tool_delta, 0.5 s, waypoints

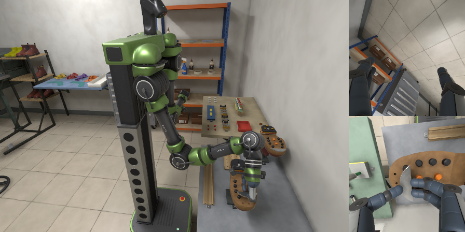R 281 668 522, 0 100 0, 15 0 99, 13, tips 0 -16 129, 12 15 131, -12 15 131. L 21 818 1534, 6 88 48, -79 33 -51, 126, tips 0 75 145, 12 -74 147, -12 -74 147. Base. Camera 1703, -2 48 88, 100 3 0

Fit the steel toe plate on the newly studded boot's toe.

R504491503500500501487t500508495i500493497m500494497 L500500500500500500500 B500500500
